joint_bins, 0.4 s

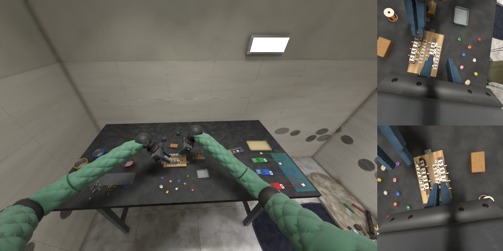R joints 35 18 -46 97 -121 86 -42, 733 65 80, -3 49 -87, 100 5 0, 6. L joints 32 46 -47 114 -104 69 -39, 659 134 104, 4 -59 -81, -100 -6 0, 32. Torso joints 779. Camera 150 3 771, 79 0 -61, 1 -100 0

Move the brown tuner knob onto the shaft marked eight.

127 128 128 126 130 126 124 0 128 128 128 128 128 128 128 74 128
